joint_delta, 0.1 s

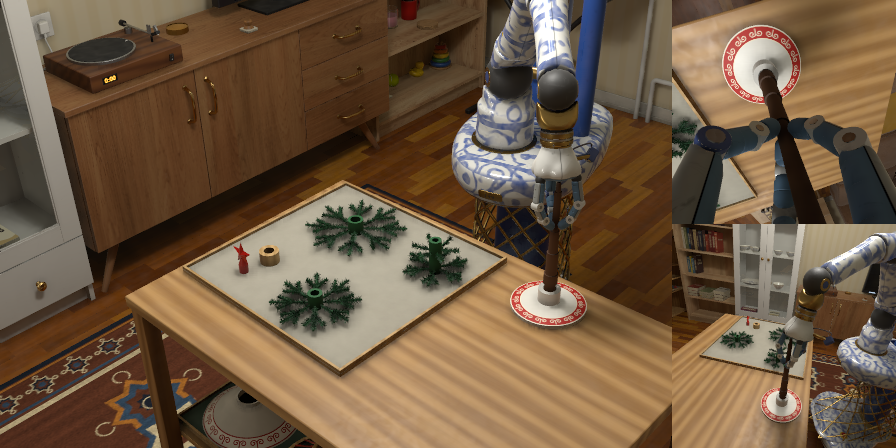R joints -38 27 -10 88 8 51 -7, 525 301 201, 20 13 -97, 83 51 24, 9, tips 0 -13 145, 11 7 145, -11 6 145. Torso joints 463. Base. Camera 1951 726 1123, -71 -46 -53, -51 86 -5

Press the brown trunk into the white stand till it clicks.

R503538500432496581507491t500507496i488496494m512496494 B500500500
